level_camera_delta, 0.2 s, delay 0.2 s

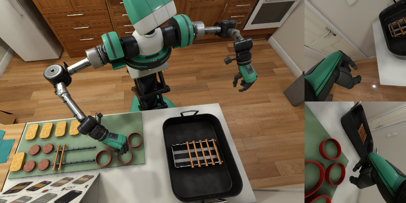R -168 738 154, 6 88 -47, 100 -2 9, 6, tips 15 32 125, 15 62 126, 6 44 74, -10 40 66, -21 39 59. L 445 644 462, 0 100 0, -53 0 85, 10, tips 15 -29 124, 15 -64 125, 7 -44 74, -10 -40 66, -21 -39 59. Base. Camera 846, -2 86 51, 100 2 0

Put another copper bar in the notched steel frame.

R395515499500500508499t500500500i500499500m500500500r500500499l500500500 L500500500500500500501t500500500i500501500m500500500r500500500l500500500 B500500500
